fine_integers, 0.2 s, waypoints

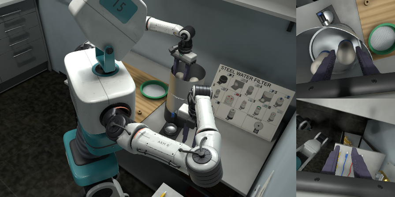R 332 -254 273, 0 0 -100, 54 -84 0, 32. L 508 143 274, -1 0 -100, -34 94 1, 56. Base. Camera -148 -803 1119, 34 67 -66, 91 -41 5
33188,-25372,27323,30126,8887,-67,3234,50794,14258,27388,5413,-30884,-76,5582,0,0,0

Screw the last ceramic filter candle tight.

33185,-25359,27315,30126,8888,-71,3234,50802,14288,27416,12415,-28786,-66,5582,7,3,1
